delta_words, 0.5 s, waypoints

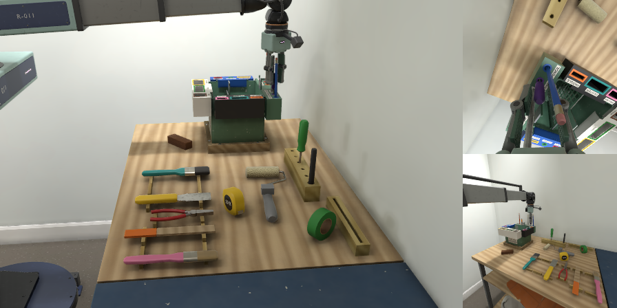R 128 341 1317, 0 100 0, -82 0 -57, 27. Base. Camera 560, 0 41 91, 100 0 0

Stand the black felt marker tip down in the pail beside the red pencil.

R left 21 up 56 near 12 ccw 3 tipright 5 B500500500
